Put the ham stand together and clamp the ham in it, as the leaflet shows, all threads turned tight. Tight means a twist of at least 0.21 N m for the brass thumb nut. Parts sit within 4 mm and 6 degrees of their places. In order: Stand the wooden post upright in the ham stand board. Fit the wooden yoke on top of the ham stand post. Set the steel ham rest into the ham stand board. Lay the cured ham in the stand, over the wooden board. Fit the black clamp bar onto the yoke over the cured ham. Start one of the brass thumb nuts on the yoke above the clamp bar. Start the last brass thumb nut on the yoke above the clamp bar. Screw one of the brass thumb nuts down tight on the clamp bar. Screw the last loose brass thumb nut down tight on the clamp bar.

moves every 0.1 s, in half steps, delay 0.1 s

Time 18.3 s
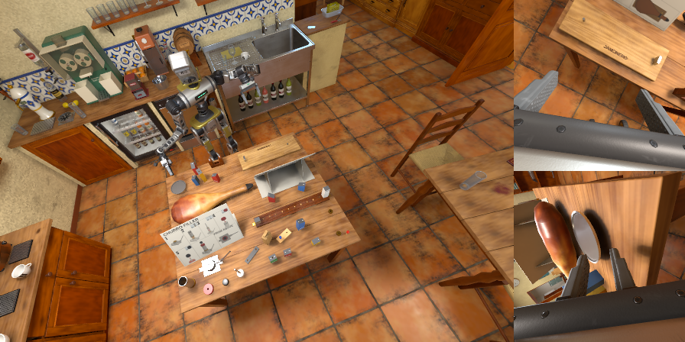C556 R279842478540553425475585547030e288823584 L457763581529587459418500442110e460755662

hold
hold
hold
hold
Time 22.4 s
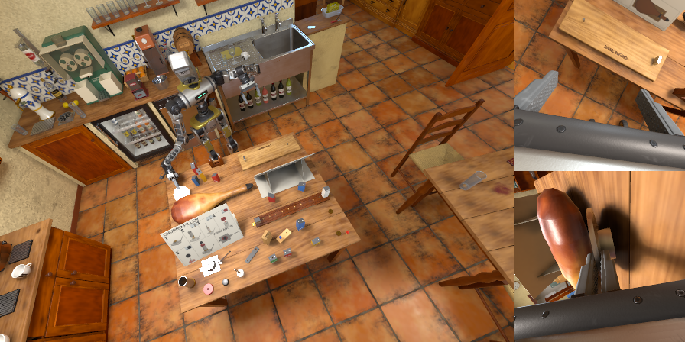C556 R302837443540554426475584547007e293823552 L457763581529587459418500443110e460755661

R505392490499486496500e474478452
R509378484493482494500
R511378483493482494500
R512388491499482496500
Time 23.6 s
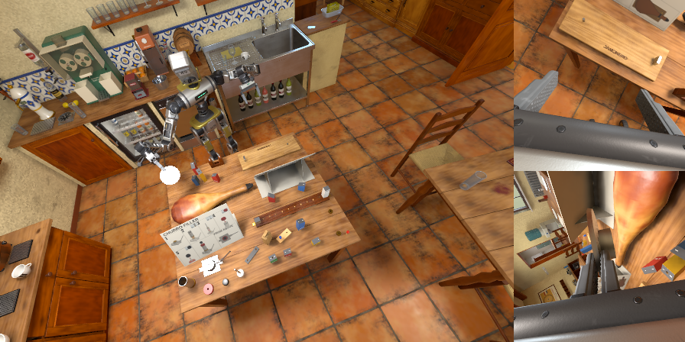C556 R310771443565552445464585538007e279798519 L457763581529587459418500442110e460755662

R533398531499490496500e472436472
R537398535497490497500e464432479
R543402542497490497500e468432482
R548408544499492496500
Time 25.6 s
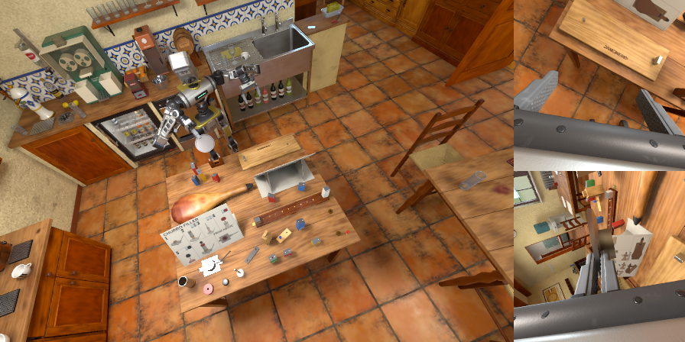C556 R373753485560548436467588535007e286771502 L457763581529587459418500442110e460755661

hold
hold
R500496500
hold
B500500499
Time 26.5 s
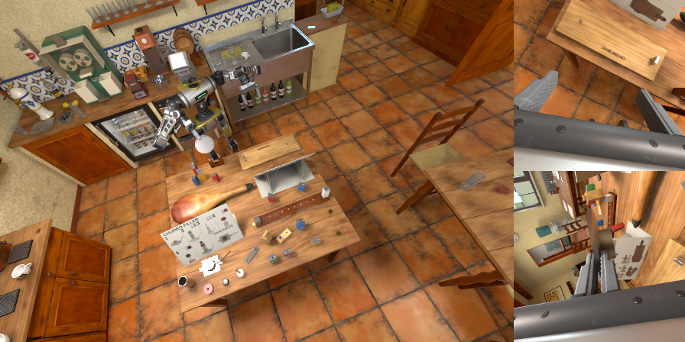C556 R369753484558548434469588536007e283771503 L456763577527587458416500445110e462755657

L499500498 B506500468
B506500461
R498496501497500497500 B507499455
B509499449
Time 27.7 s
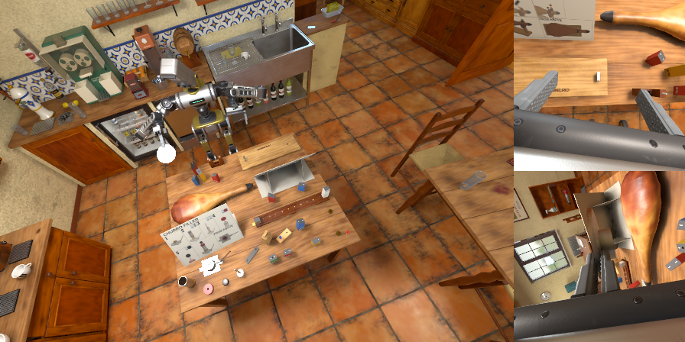C556 R304753475517547413491589546007e238771535 L426763512503587450400500494110e470755578

B514499416
B515499414
B515499413
B515499413
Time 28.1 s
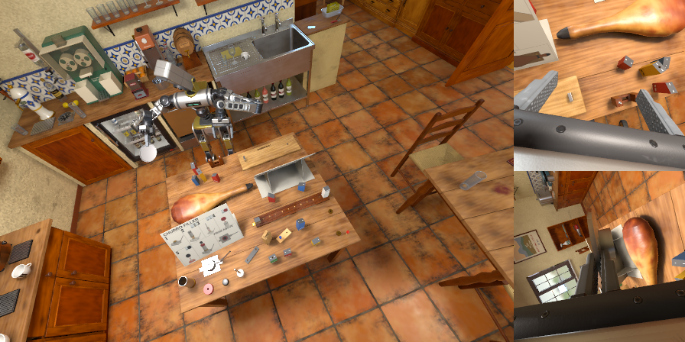C556 R272753483495547412503588546007e224771558 L400763488490587451402500519110e459755541

B515499414
B515499415
L500500500 B514499416
B514499418
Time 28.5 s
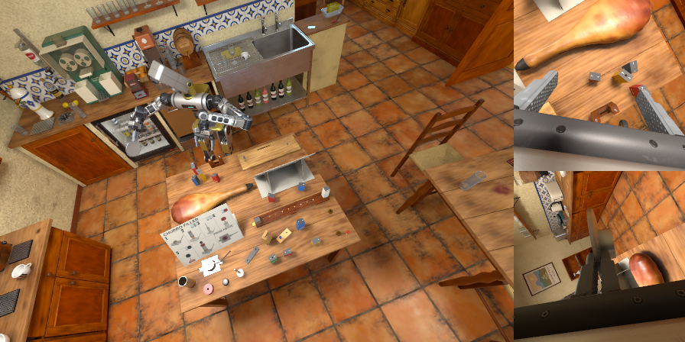C556 R244753498473547416514588544007e216771583 L368763471478587455410500544110e440755508

B514499420
B513499423
B512499427
B512499431
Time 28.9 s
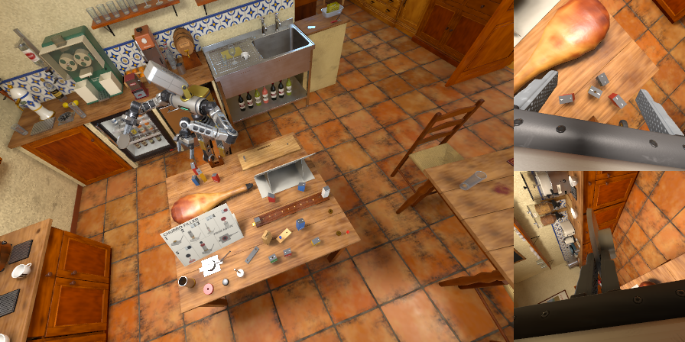C556 R224753516456547423523588541007e214771602 L341763464470587461421500561110e421755488

B511499435
B510499439
L503500501 B510499444
B509500450
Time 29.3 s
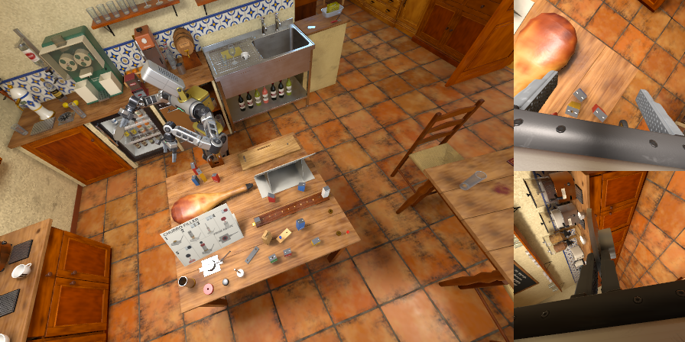C556 R209753538441547434531588535007e217771627 L312763463462587468435500576110e392755467

R502498499 B508500456
B506500462
R502496499 B505500469
R502496499 L503498501 B504500475
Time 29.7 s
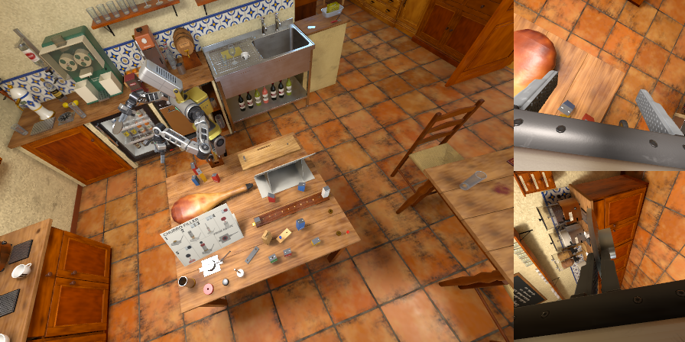C556 R202753551434547441535588531007e221771638 L296763465459587472444500583110e376755460

B503500481
B502500488
R501496497 L502500499
B498500498
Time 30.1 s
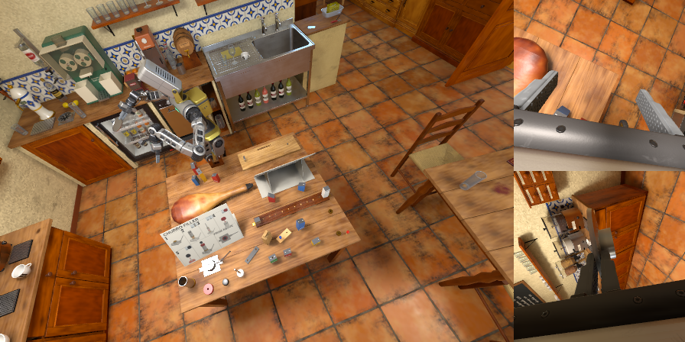C556 R200753556432547444536588530007e222771642 L291763466458587474448500585110e371755458

R502498499 B492500496
B486500492
B479500489
B473500486
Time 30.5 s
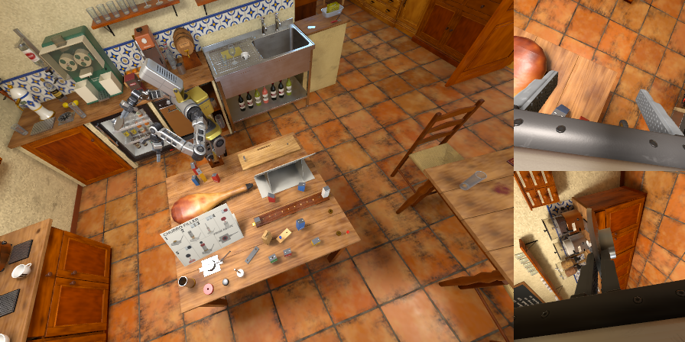C556 R204753561431547445537588529007e228771647 L293763470457587475449500586110e372755461

B467500484
R503496501 L503498501 B462501481
B457501478
R503496501 B452501475
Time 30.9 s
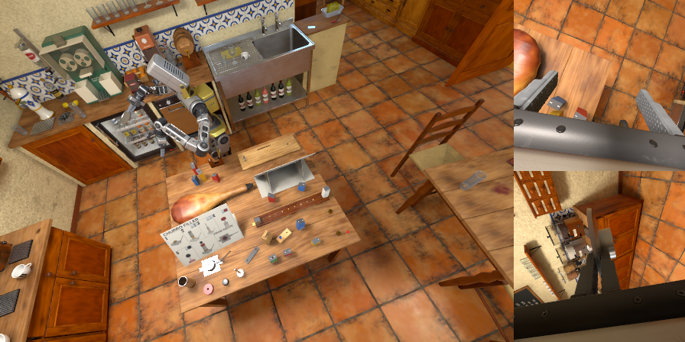C556 R215753578428547449538588527007e244771663 L299763482456587477454500589110e378755469

B447501473
L501498502 B443502470
B439502468
B435502467
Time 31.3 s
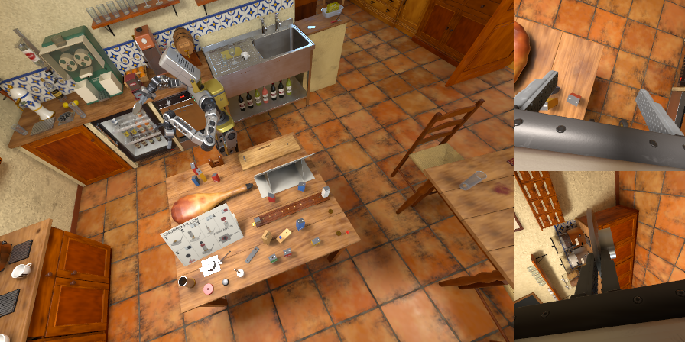C556 R235753603424547455540588523007e270771685 L309763500454587481462500593110e387755480

B432502466
B430502464
R503496501 B428503463
B427503462
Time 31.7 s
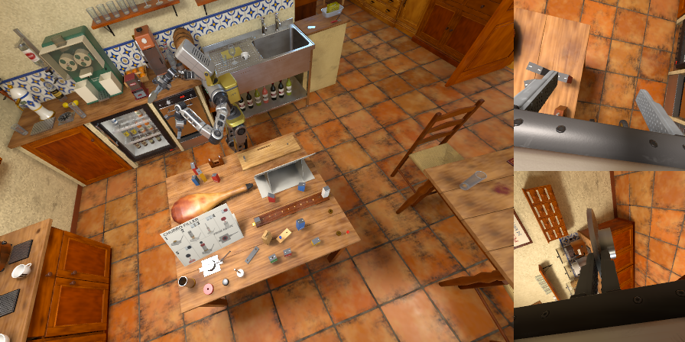C556 R261753632419547464543588519007e305771709 L325763521452587486472500596110e400755493

B426503462
B425502461
B425502461
B425503462
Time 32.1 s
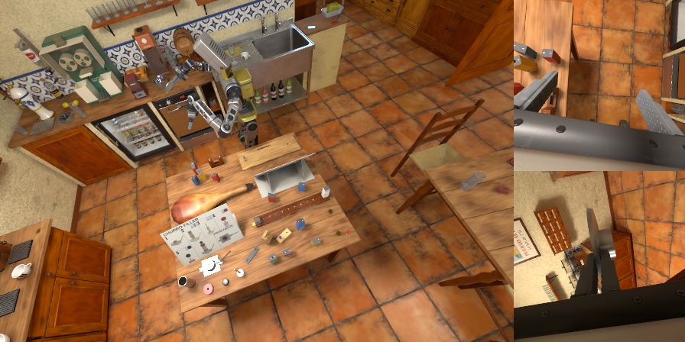C556 R293753659416547473544588514007e346771731 L343763542451587492483500599110e414755505

B427503463
B428502463
B431502464
B433502466
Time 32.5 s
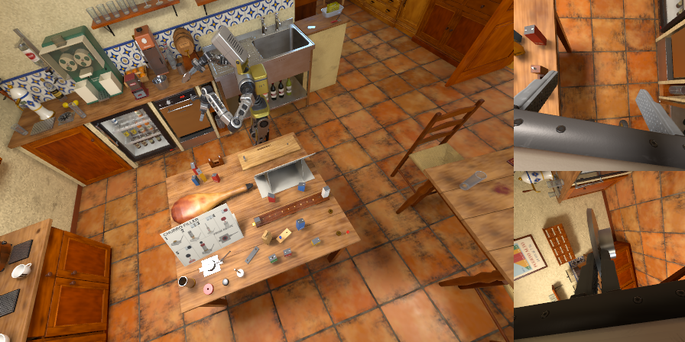C556 R323753679413547482546588510007e377771743 L361763557450587497493500600110e426755513

B436502468
B440502469
B444502471
R497498499 B448501473
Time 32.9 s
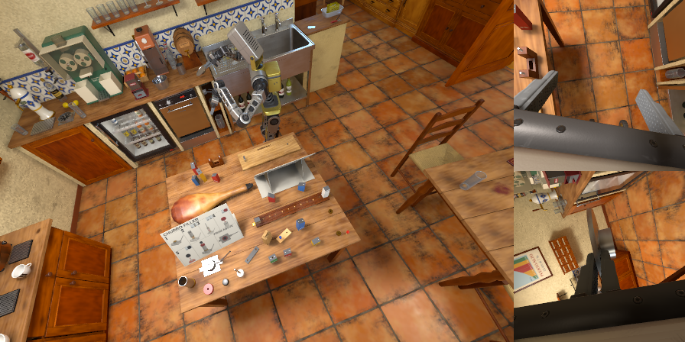C556 R357753697412547491546589505007e423771757 L382763572450587502504500600110e444755522

B453501476
B458501479
B464501481
B469500484
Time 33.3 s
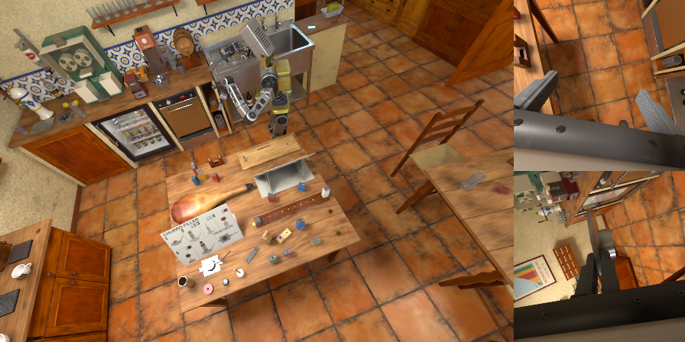C556 R379753707412546497546589502007e449771762 L396763580450587505510500599110e455755526

R499498498 B475500487
B481500490
L499502498 B488500493
L499502498 B494500497
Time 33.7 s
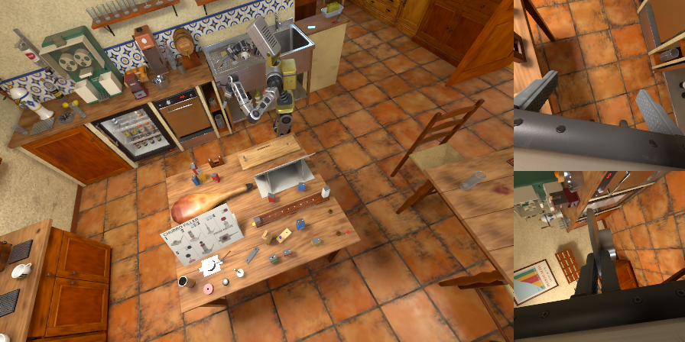C556 R390753711411546499546589500007e461771764 L403763584451587507513500599110e460755528

B497500498
B495500493
B490500486
B484500479
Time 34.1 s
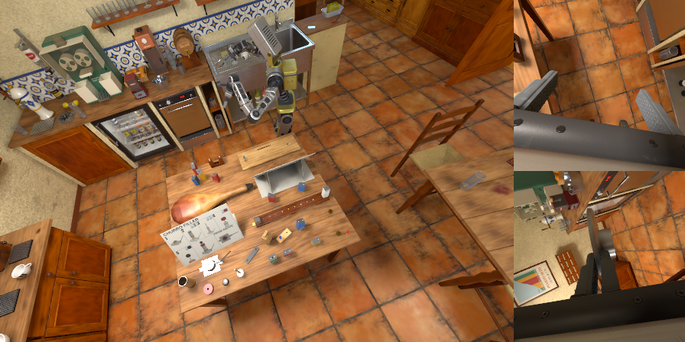C556 R393753713412547501547588499007e465771765 L403764586451587508515500599110e460755529

L503498501 B478500472
R503496501 B473501465
B469502458
B465502452
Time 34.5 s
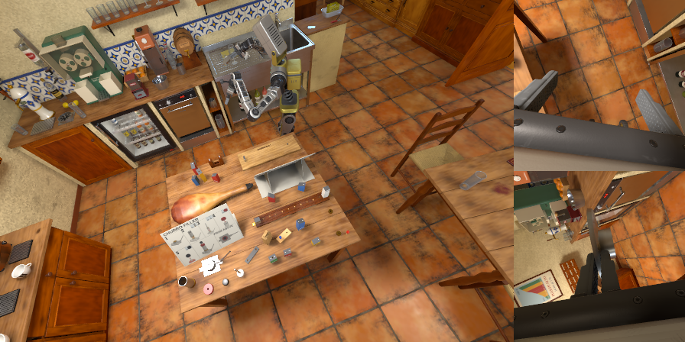C556 R411753724412547510546588495007e488771768 L409763597452587513525500597110e459755534

B461502446
R503498501 L503498501 B457502441
R504496500 L503498501 B453502436
B449503432
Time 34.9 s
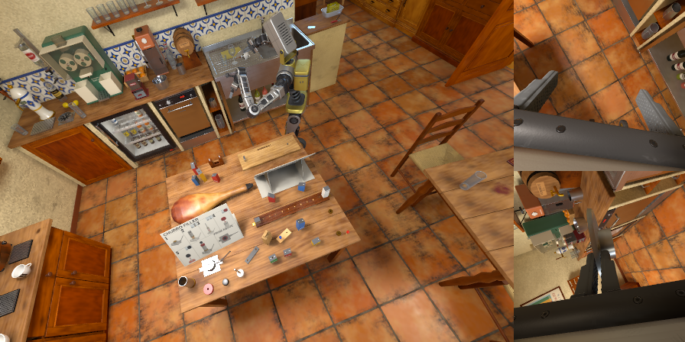C556 R444753739415547525545588487007e528771769 L420763614455587521541500591110e458755544

B446504428
B444504424
L500500500 B442504420
B440504418
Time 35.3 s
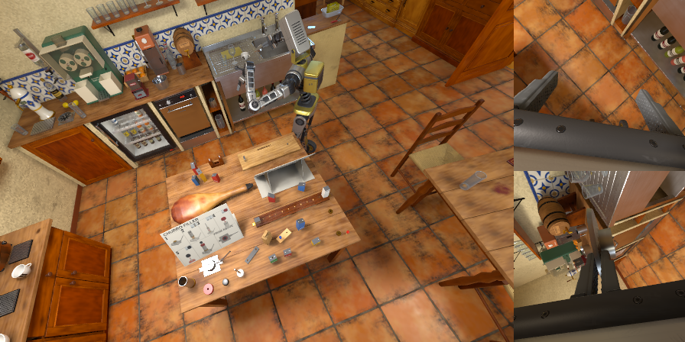C556 R490753749423547543541588477007e579771760 L439763633461587530561500580110e460755556

R502498499 B438505416
B437505415
B437505414
B437505414
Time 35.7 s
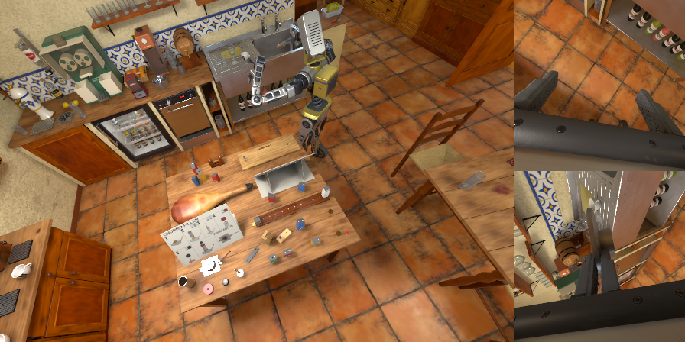C556 R543753748436547561533589468007e632771736 L464763649469587539579500562110e466755569

B437505414
R499496498 B438505415
B439505417
B440505419
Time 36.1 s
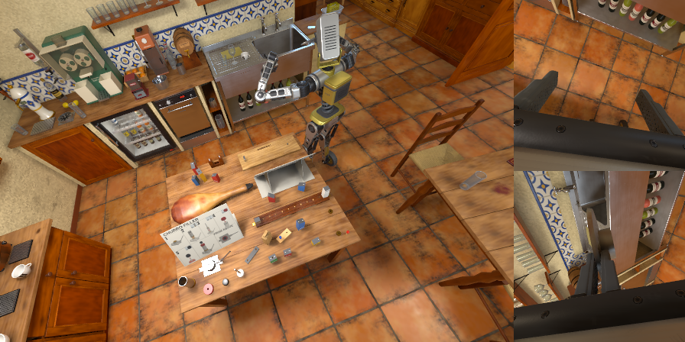C556 R594753734454547575524589460007e677771700 L493763657480587545592500540110e474755579

B442504422
B445504425
L499500498 B448503429
R497498499500500500500 B452503433
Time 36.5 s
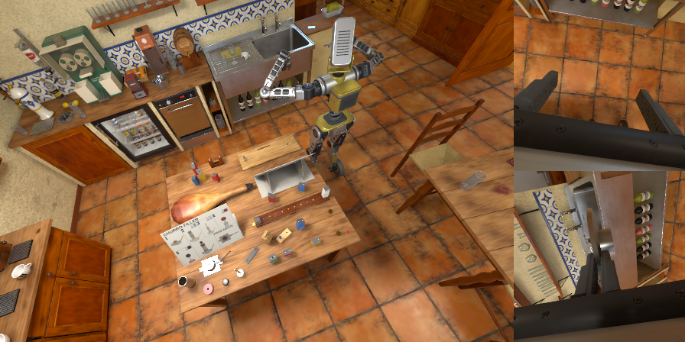C556 R635753711472547584515589456007e708771659 L519763658491587549598500519110e483755587

B455503438
B458502444
R496496501 L497500499 B462501449
B467501455
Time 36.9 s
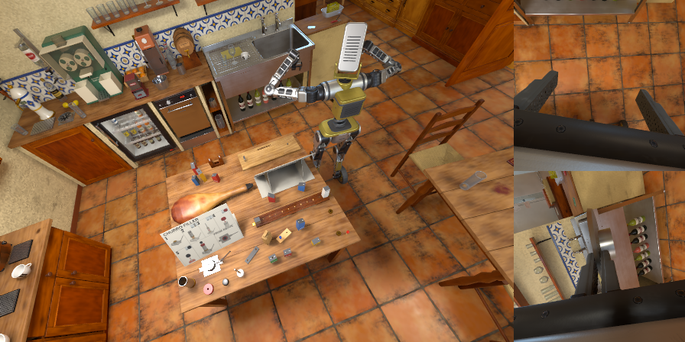C556 R662753687486547587507588453007e725771624 L539763655499587550600500502110e492755591

B472501461
L496502501 B477501468
R498498501 B482501475
B487500482
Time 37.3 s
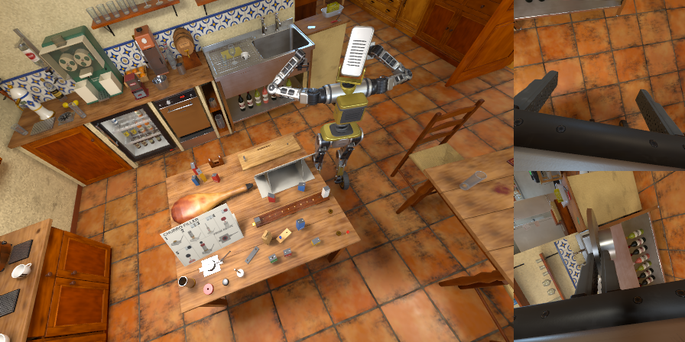C556 R676753671495547588502588453007e732771603 L550763652504587550600500492110e496755593

R496498501 L497500499 B492500489
hold
hold
hold
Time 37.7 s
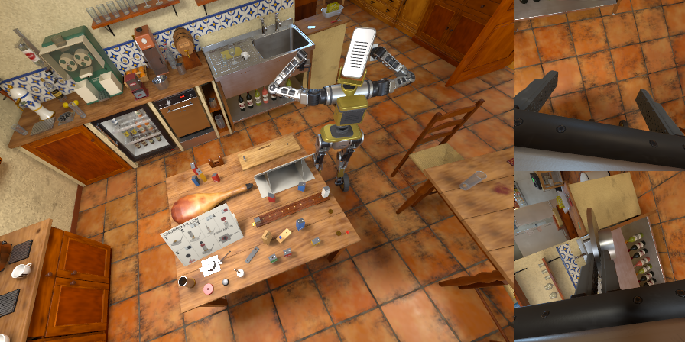C556 R678753669497547588502588453007e733771599 L552763651505587549599500490110e497755593

R500498500
hold
hold
hold
B499500502
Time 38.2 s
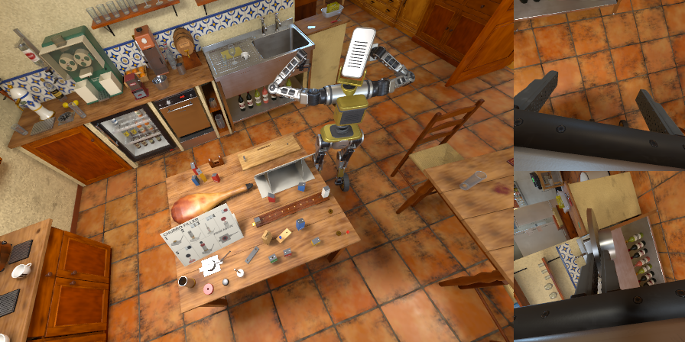C556 R678753669497547588502588453007e733771599 L552763651505587549599500490110e497755593

B491500513
B480499529
R496496495 L497498493 B470499543
B468499545
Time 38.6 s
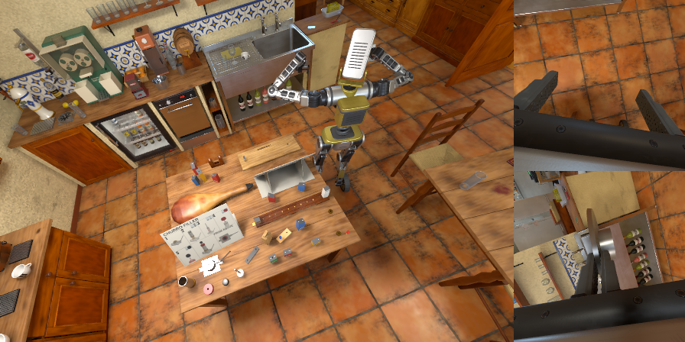C556 R669753666490547588505588453007e729771601 L545763639501587550600500497110e495755576

B475500535
B488500516
R504500505 L503502507 B494499505
B490499504
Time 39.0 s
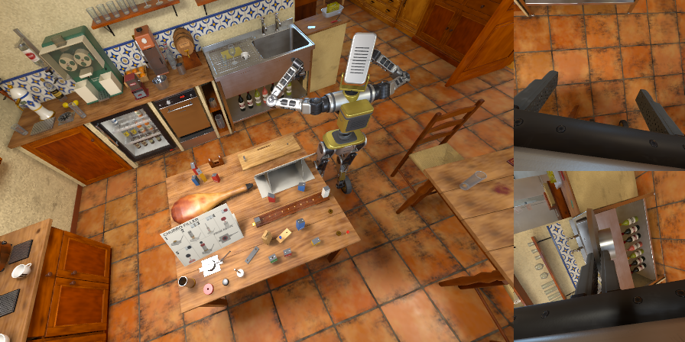C556 R661753661485547587508588454007e725771601 L539763626498587550600500504110e493755561

B480500509
B470500514
B462500518
B454499522
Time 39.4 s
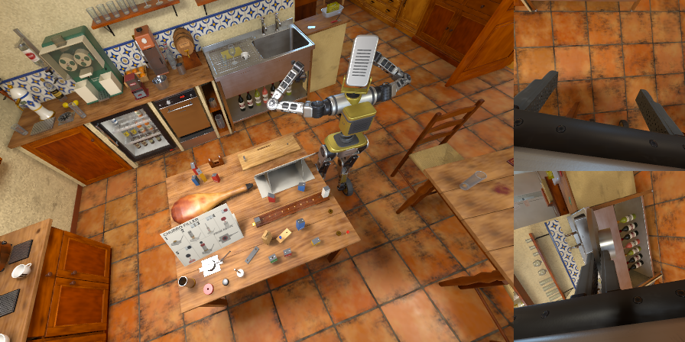C556 R659753652481547586510588454007e725771593 L538763612496587549600500508110e494755545

R499496498 B447499525
B441498527
L499498496 B437498529
B434498532
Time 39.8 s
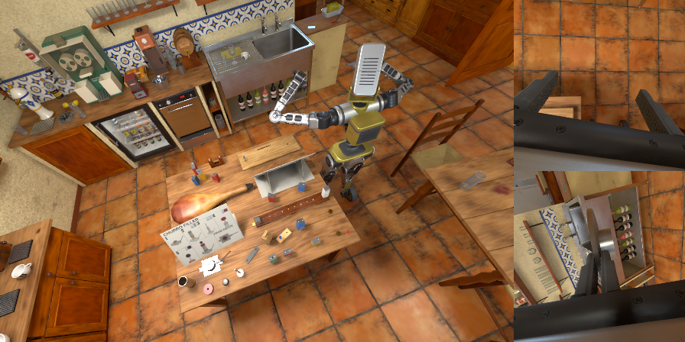C556 R655753634475547585513588455007e725771582 L537763586493587549599500514110e497755521

B431498533
B429498534
B428498534
B429498534
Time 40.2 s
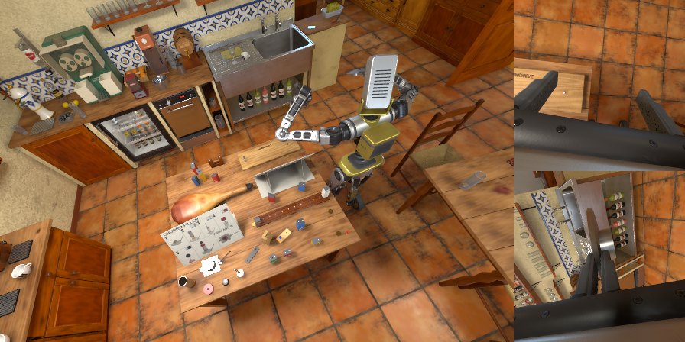C556 R651753608467547582517588456007e726771564 L538763549488587548597500524110e505755480

B431498532
B434498531
B438498529
B443498527
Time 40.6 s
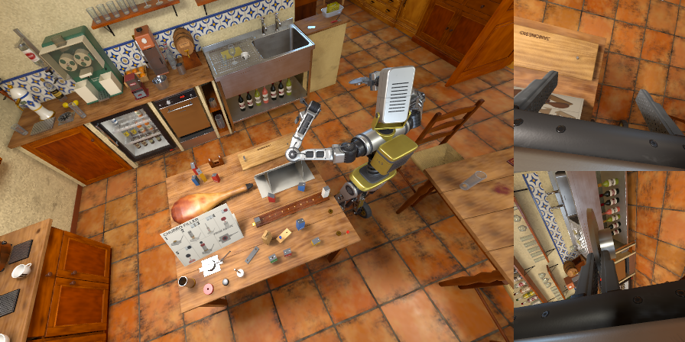C556 R650753582460547578522588458007e729771545 L543763512484587547594500533110e518755440

B449499524
B456499521
B464500518
R501498502 B472500514
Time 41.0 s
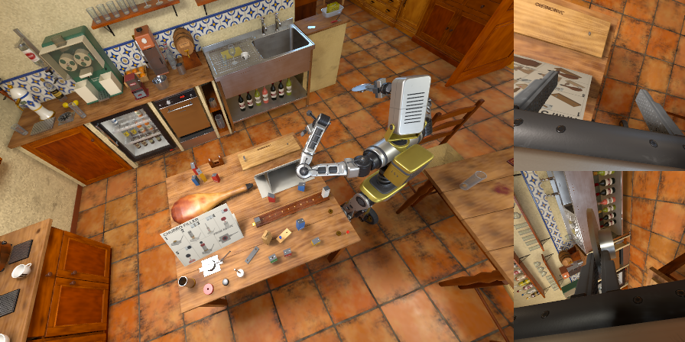C556 R651753562454547575525588460007e733771529 L550763484480587546592500540110e531755407

B480500509
B489500505
L501500502
hold
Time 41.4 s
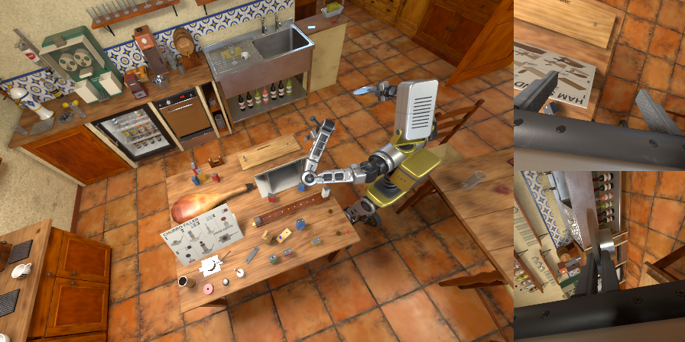C556 R652753557452547574525588460007e734771525 L552763478479587545591500542110e535755399

hold
R501498497
hold
hold
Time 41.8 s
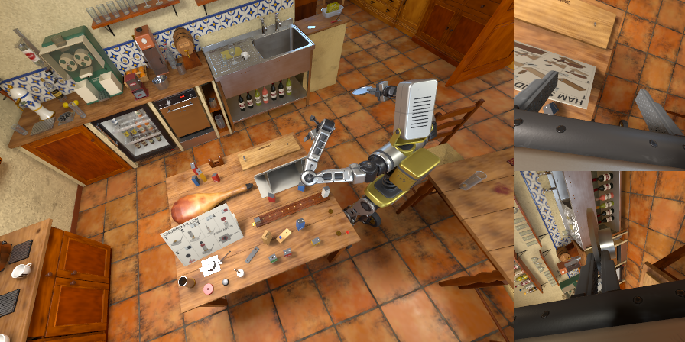C556 R651753557452547574525588460007e734771525 L552763478479587545591500542110e534755400

hold
L488508479495490493500
L474516454493478486500
L456524429487466477500
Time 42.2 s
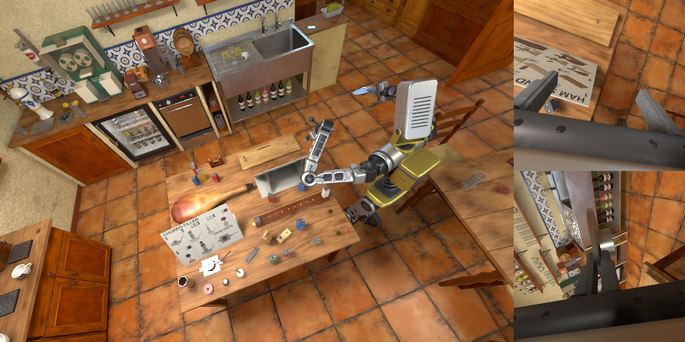C556 R652753557452547574525588460007e734771525 L550764475480588542589498546110e535755399

L446532413484458474460
L440534407484452474460
L439534405483450477463
L437534406482452479500
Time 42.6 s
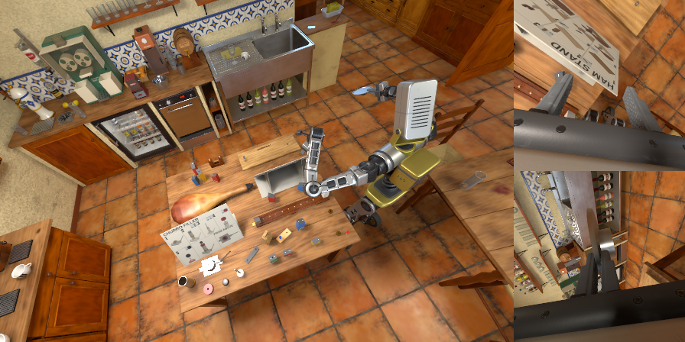C556 R651753557452547574525588460007e734771525 L537772455487596525565489575065e538754378

L438534408483452483500
L437534410482452487500
L437534410483452489500
L435534411484454491500
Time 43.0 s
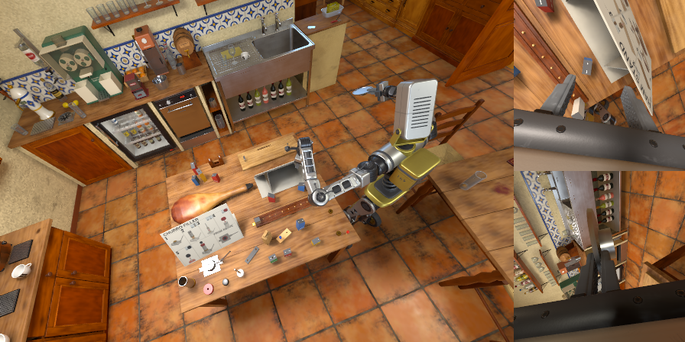C556 R652753557452547574525588460007e734771525 L523779436492599509533494594065e543750365

L436536409483454496500
L436536409485454499500
L437536410485454501500
L439534410486456503500
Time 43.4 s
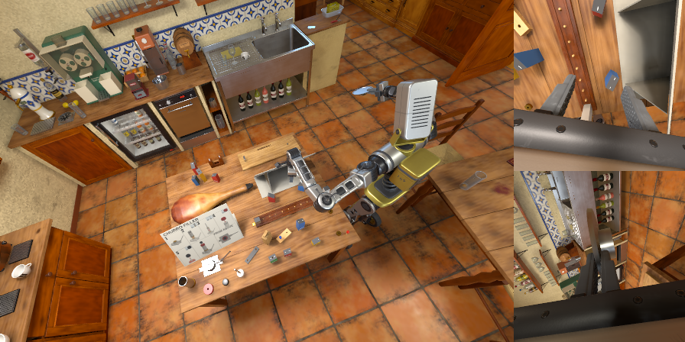C556 R651753557452547574525588460007e734771525 L511786419493600497504503600065e547747359

L439536410485456506500
L440536407486458507500e512494485
L441538409489458511500e510496488
L442536408490458512500
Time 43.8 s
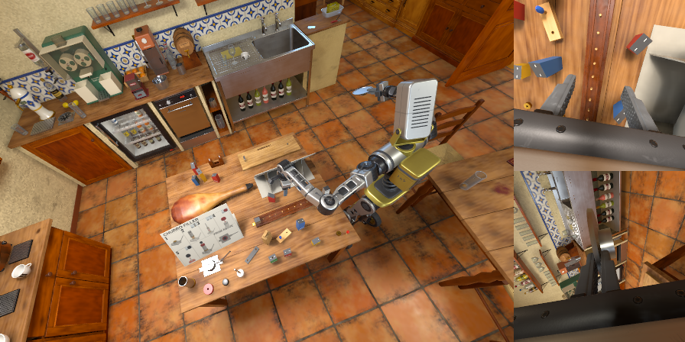C556 R651753557452547574525588460007e734771525 L496795397492598484468513594065e551745354

L444538406490460514500
L445538405491460516500
L449538404492460518500
L450538406492462520500
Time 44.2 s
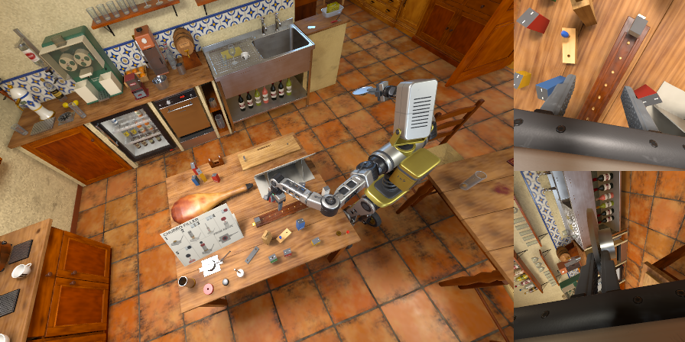C556 R651753557452547574525588460007e734771525 L485803377488596474440514579065e552743353

L452540405493462522500
L456540403496464523500
L459538407496466523500
L468530425497472520500
